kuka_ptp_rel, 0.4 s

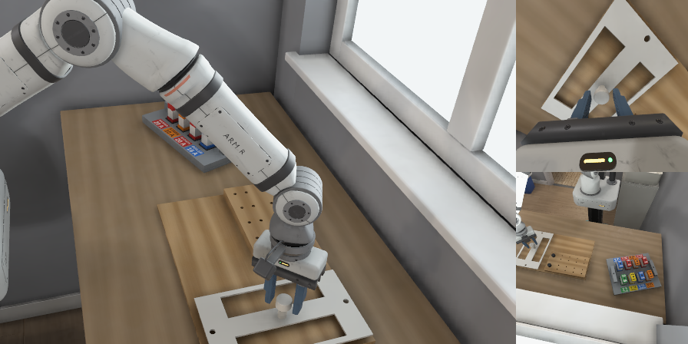R joints 25 47 88 0 45 -70, 611 -254 62, 0 0 -100, -71 71 -1, 40. Torso joints 503. Camera 309 -837 776, 31 76 -57, 94 -32 7

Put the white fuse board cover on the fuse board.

PTP_REL {A1 -0.01, A2 0.05, A3 -0.04, A4 -0.01, A5 0.00, A6 0.01}
GRIP(2.1)
